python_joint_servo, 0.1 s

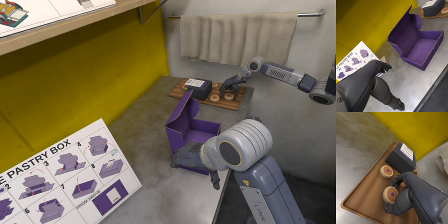R joints 82 37 -67 85 41 -63 -12, 490 -431 20, 0 0 -100, 100 -5 0, 51, tips 15 13 124, 23 79 126, 6 80 126, -10 40 66, -22 39 60. L joints 61 40 -55 126 45 -102 8, 415 217 194, 0 0 -100, -95 32 0, 96, tips 15 12 123, 21 -106 124, 4 -106 125, -13 -107 122, -28 -104 102. Torso joints 637. Base. Camera 295 493 640, 45 -65 -61, -87 -49 -12
right.servo_j([1.429, 0.637, -1.172, 1.488, 0.714, -1.096, -0.206])
right.gripper.move(0.051)
right.move_thumb(0.015, 0.013, 0.124)
right.move_index(0.023, 0.079, 0.126)
right.move_middle(0.006, 0.080, 0.126)
right.move_ring(-0.010, 0.040, 0.066)
right.move_little(-0.022, 0.039, 0.060)
left.servo_j([1.065, 0.698, -0.966, 2.196, 0.778, -1.776, 0.147])
left.gripper.move(0.096)
left.move_thumb(0.015, 0.012, 0.123)
left.move_index(0.021, -0.106, 0.124)
left.move_middle(0.004, -0.106, 0.125)
left.move_ring(-0.013, -0.107, 0.122)
left.move_little(-0.028, -0.104, 0.102)
torso.move(0.637)
base.move(0.000, 0.000, 0.000)

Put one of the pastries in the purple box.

right.servo_j([1.430, 0.637, -1.172, 1.489, 0.713, -1.097, -0.207])
right.gripper.move(0.050)
right.move_index(0.023, 0.074, 0.126)
right.move_middle(0.007, 0.081, 0.125)
right.move_little(-0.021, 0.039, 0.059)
left.move_index(0.021, -0.105, 0.124)
left.move_middle(0.004, -0.105, 0.125)
left.move_ring(-0.013, -0.107, 0.121)
left.move_little(-0.029, -0.104, 0.102)
